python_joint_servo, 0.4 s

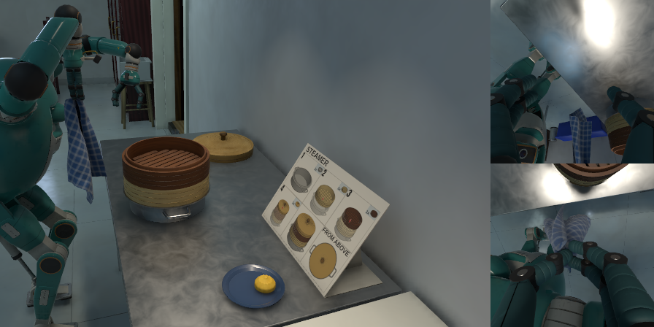R joints 132 97 -55 130 -39 110 -14, 260 -252 391, 0 1 -100, -1 -100 -1, 0, tips 0 -8 144, 12 3 146, -12 1 145. L joints 101 87 -68 113 -58 82 22, 412 215 217, -18 -33 -93, 88 -47 0, 92, tips 0 55 146, 12 -54 147, -12 -54 147. Torso joints 419. Base. Camera 403 -1608 764, 27 87 -42, 96 -28 6
right.servo_j([2.299, 1.700, -0.959, 2.275, -0.689, 1.920, -0.246])
right.gripper.move(0.000)
right.move_thumb(0.000, -0.008, 0.144)
right.move_index(0.012, 0.003, 0.146)
right.move_middle(-0.012, 0.001, 0.145)
left.servo_j([1.763, 1.510, -1.191, 1.975, -1.005, 1.435, 0.379])
left.gripper.move(0.092)
left.move_thumb(0.000, 0.055, 0.146)
left.move_index(0.012, -0.054, 0.147)
left.move_middle(-0.012, -0.054, 0.147)
torso.move(0.419)
base.move(0.000, 0.000, 0.000)

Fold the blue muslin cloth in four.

right.servo_j([2.293, 1.704, -0.962, 2.269, -0.696, 1.921, -0.258])
right.move_thumb(0.000, 0.016, 0.130)
right.move_index(0.012, -0.017, 0.135)
right.move_middle(-0.012, -0.017, 0.135)
left.servo_j([1.765, 1.500, -1.193, 1.966, -1.007, 1.439, 0.381])
left.gripper.move(0.093)
left.move_thumb(0.000, 0.056, 0.146)
left.move_middle(-0.012, -0.055, 0.147)
base.move(-0.044, 0.029, 0.084)
